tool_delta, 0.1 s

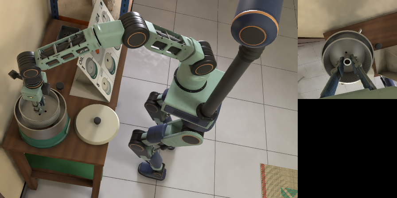R -232 1183 614, 1 100 1, 13 -1 99, 24. Base. Camera 1375, 15 86 50, 99 -17 0

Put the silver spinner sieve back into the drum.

R500500511500500499476 B500500500
